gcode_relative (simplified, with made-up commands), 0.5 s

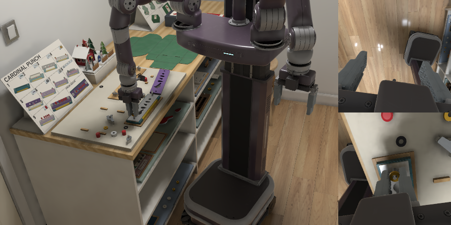R 378 -272 71, 0 1 -100, 26 -97 -1, 18. L 364 425 340, 0 0 -100, 0 -100 0, 94. Base. Camera 1393 782 1048, -63 -53 -56, -60 80 -7

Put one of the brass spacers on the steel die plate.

T1 G91 G1 X0.2 Y0.5 Z-19.0 A0.0 B0.0 C0.0 S0.0
T2 G91 G1 X0.2 Y0.1 Z-0.1
